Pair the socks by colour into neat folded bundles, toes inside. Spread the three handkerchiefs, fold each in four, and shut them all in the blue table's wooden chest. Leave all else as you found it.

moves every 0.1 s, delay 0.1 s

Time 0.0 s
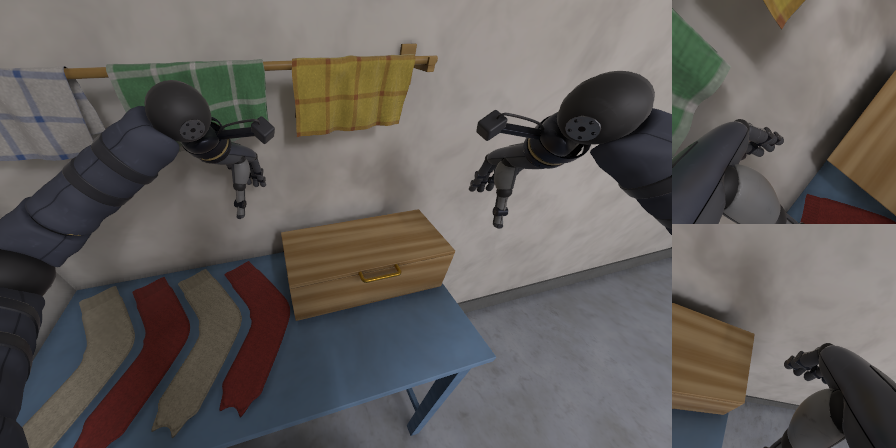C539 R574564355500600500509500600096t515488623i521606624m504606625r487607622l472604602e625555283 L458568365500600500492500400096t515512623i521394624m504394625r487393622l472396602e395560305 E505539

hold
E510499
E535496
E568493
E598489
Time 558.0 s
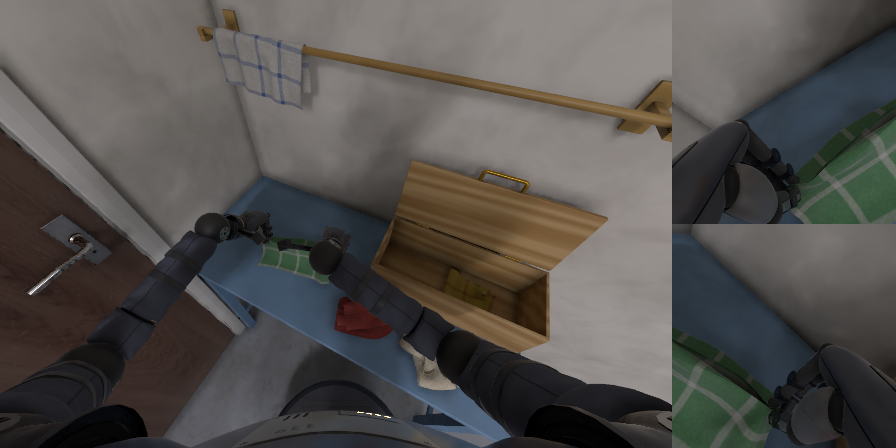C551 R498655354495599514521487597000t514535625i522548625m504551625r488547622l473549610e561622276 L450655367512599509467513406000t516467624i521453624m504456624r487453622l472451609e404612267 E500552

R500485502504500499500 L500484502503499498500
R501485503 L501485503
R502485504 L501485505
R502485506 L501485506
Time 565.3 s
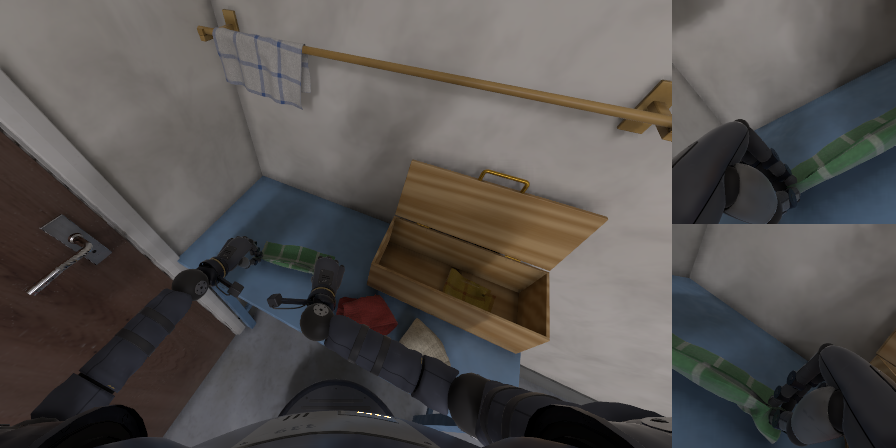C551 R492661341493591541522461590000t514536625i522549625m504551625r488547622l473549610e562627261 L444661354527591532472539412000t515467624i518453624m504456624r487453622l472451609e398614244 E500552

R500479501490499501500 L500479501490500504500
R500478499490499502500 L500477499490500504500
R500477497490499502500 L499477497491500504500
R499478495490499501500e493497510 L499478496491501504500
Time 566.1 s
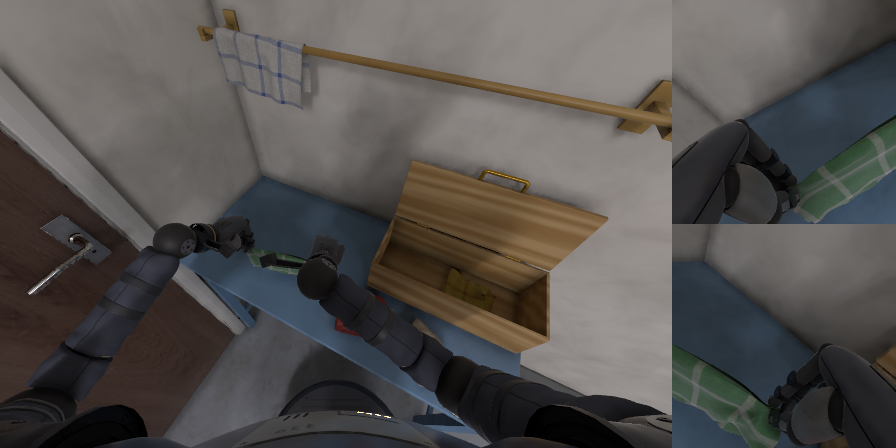C551 R491644337488599511521492597000t514536625i522549625m504551625r488547622l473549610e556626267 L443644350515599504469508405000t515467624i518453624m504456624r487453622l472451609e395609254 E500552

R497494487489500502500 L496494487489500504500
R497499490490500502500e495498503 L497498490490500503500
R499504495491500502500e501497507 L499503496491501503500
R500512501493500502500e506497509 L501513501492501503500
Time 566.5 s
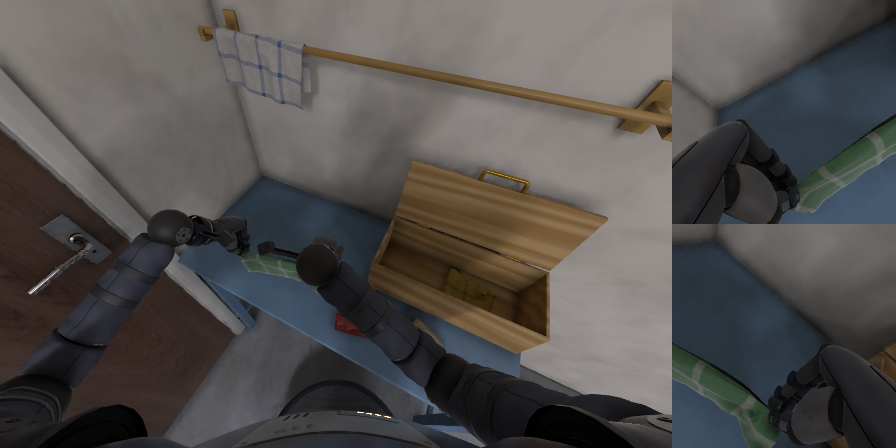C551 R490642333485599496521507598000t514536625i522549625m504551625r488547622l473549610e554625268 L442642346511599490469494405000t515467624i518453624m504456624r487453622l472451609e393607257 E500552

R502519505494500502500e506499506 L502520505494500502500
R503520507494500501500e503499503 L503519507495500502500
R503516510495500501500 L503515509495500502500
R503513513495500501500 L503513513495500502500
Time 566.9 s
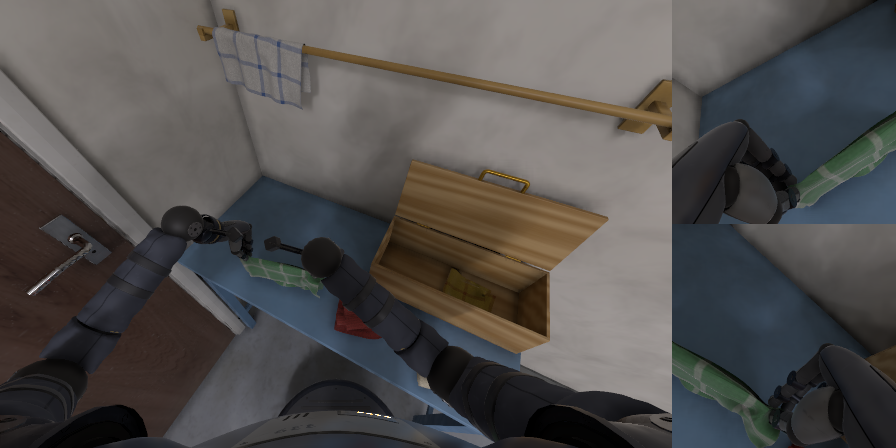C551 R490650334483597485521518596000t514536625i522549625m504551625r488547622l473549610e555624271 L442650347507597479469482407000t515467624i518452625m504456624r487453622l472451609e398609264 E500552

R504512516495500501500 L504513516495500502500
R505511518495500501500 L505511518496500501500
R506511519495500501500 L506511518496500501500
R506511518496500501500 L506511518496500502500
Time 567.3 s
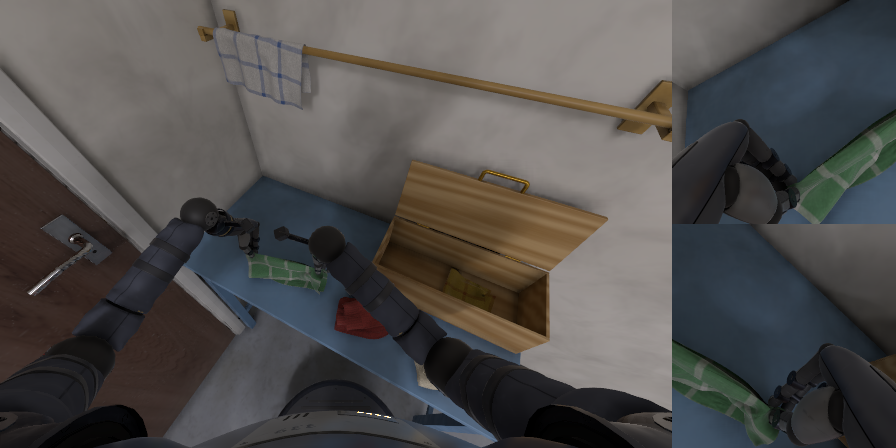C551 R492655340482596478521525595000t514536625i522549625m504551625r488547622l473549610e554623274 L444655353505596472469475408000t515467624i518452625m504456624r487453622l472451609e402609271 E500552

R505511517496500501500 L505511518496500502500
R505511517496500501500e504492516 L505511517496500502500
R505511517496500501500e508490519 L505511517496500501500
R505511517496500501500e504491516 L505510517497499501500
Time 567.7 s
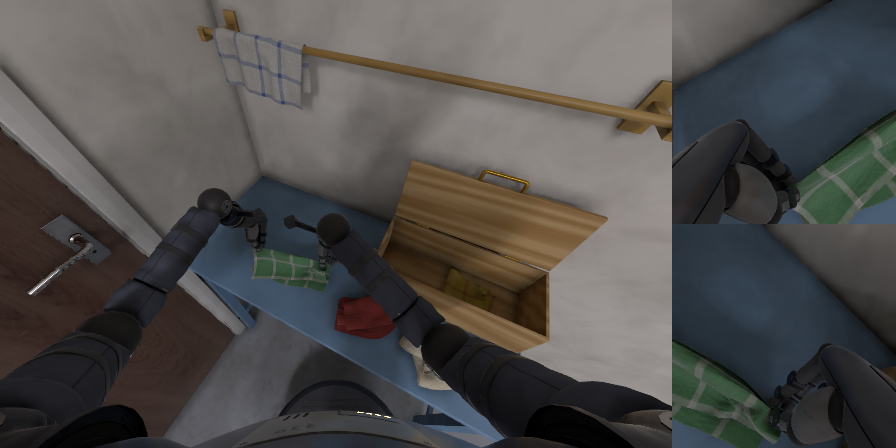C551 R494660349480594471520533592000t514536625i522549625m504551625r488547622l473549610e555619283 L446660362503594465470467410000t515467624i518452625m504456624r487453622l472451609e412608283 E500552

R505510516496500501500e499492512 L505510516497500502500
R504510516497500501500e497492512 L504510516497500502500
R504510517497500501500e500490515 L504511517497500501500
R505510517496500501500e502487518 L505511517496500501500
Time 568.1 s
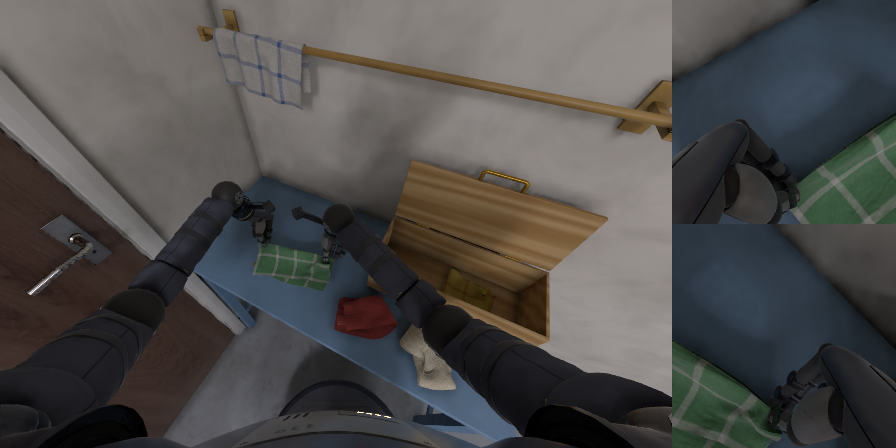C551 R496665356479591465519539590000t514536625i522549625m504551625r488547622l473549610e554614289 L448665369501592460471462412000t515467624i518452625m504456624r487453622l472451609e420605293 E500552

R506510516496500501500e499487516 L505509517496500501500
R505508513e498490512 L504507514498500501500
R502505509499501501500e499492509 L503505509499500501500
R501502504 L501502504
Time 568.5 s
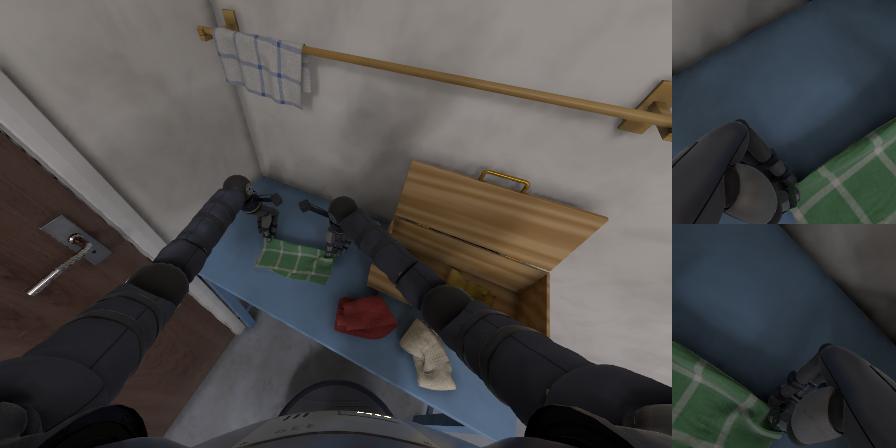C552 R498669362477589461519543588000t514536625i522549625m504551625r488547622l473549610e554609295 L450669375500589455472457414000t515467624i518452625m504456624r487453622l472451609e428600301 E500552

R500500501500500500500
hold
hold
Rm500494497 Lm501503498
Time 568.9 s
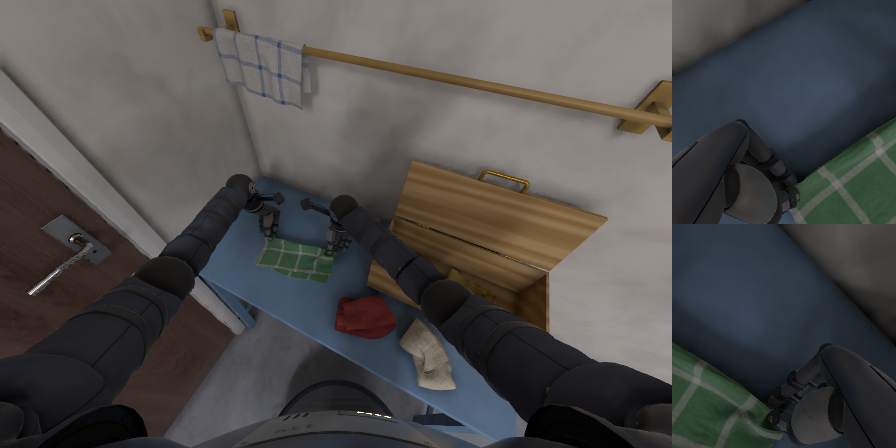C551 R498669363477589461519544588000t514536625i522549625m504551625r488547622l473549610e554609296 L450669376500589455472457414000t515467624i518452625m504456624r487453622l472451609e428600301 E500552

Rt502515494i498494497m500499498r499505500l498505500 L500500500t502489496i502505498m501497499r500495500l499496501
Rt501502498i499510501m500508499r499513501l498513501 Lt501498500i503493501m500485502r500490500l499487501
Rt501492500i500515501m500512500r500516500l499521501 Lt500506501i502483501m500482501r499479502l499485501
Rt501489501i500516501m500513501r501511500l501514500 Lt499508501i501482500m500487500r500485501l501486499
Rt500490501i500511500r501509499 Lm500491500r500492499
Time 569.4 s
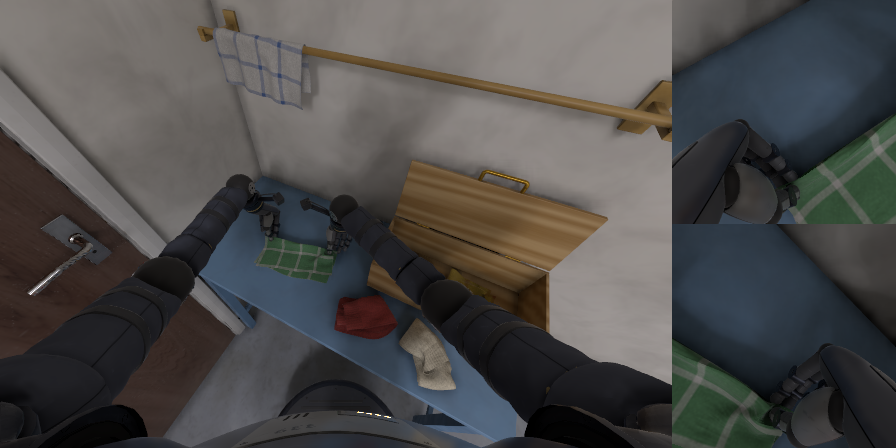C551 R498669363477589461519544588012t515533624i521560626m504561625r487561622l471565611e554609296 L450669376500589455472457414012t515468624i521442625m504440625r487438623l471438610e428600301 E500552

Rt500496500i500504499r500505500l501502499 Li500495500m500495500r501498498l501495499
Rm500501500 Lt500501500
Lr500499500
hold
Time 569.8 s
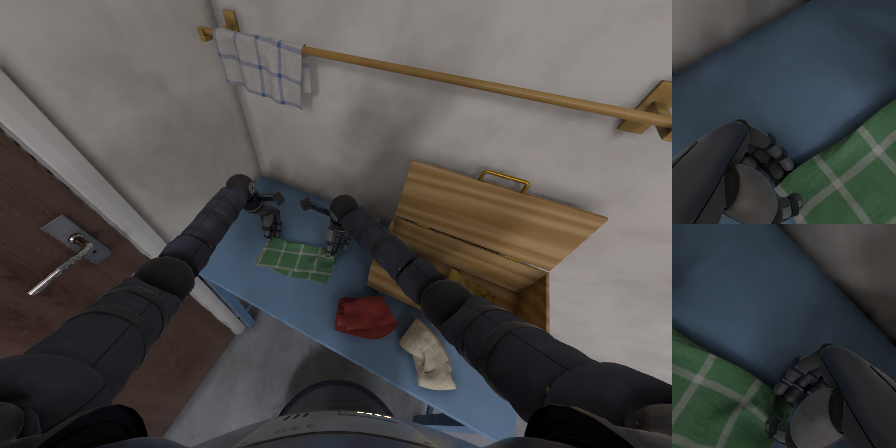C551 R498669363477589461519544588024t515527624i521566625m504567626r487567622l473569609e554609296 L450669376500589455472457414024t515473624i521433625m504434625r487433621l473431609e428600301 E500552

R500499500 L500499500
hold
R501498501 L500498501
R501497502 L501497502
R501496502 L501496502
R501494503 L501494502
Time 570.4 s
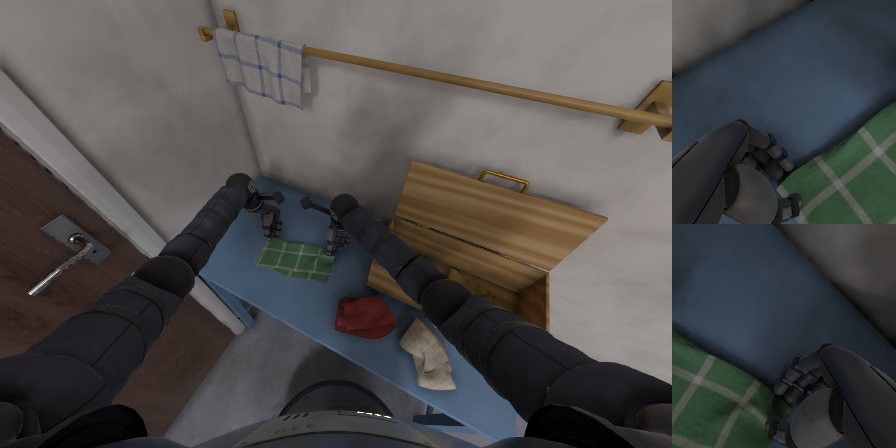C551 R498668363477589461519543588024t515527624i521566625m504567626r487567622l473569609e554609296 L450668377500589455472457414024t515473624i521433625m504434625r487433621l473431609e428599302 E500552

R501491504 L501491504
R501489504 L501489505
R501487505 L502487505
R501485504 L502485504
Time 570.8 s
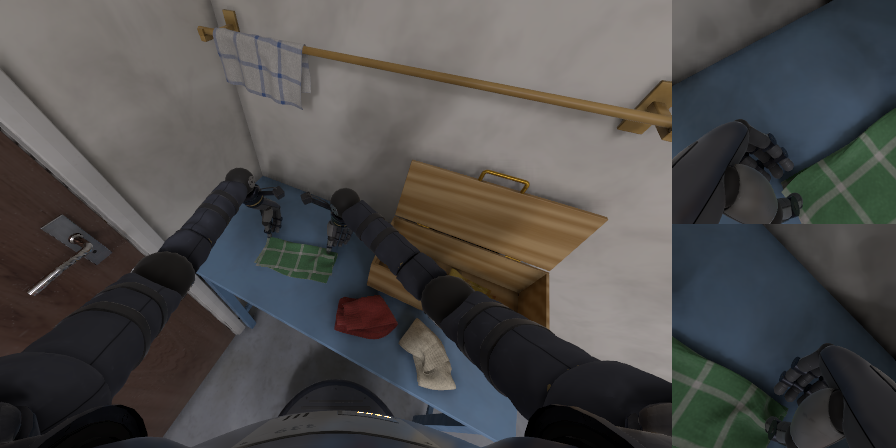C551 R499664365477589461519544588024t515527624i521566625m504567626r487567622l473569609e554607298 L451664378500589455472457414024t515473624i521433625m504434625r487433621l473431609e429597303 E500552

R501485502 L501485502
R501491501 L500491501
hold
L500500500
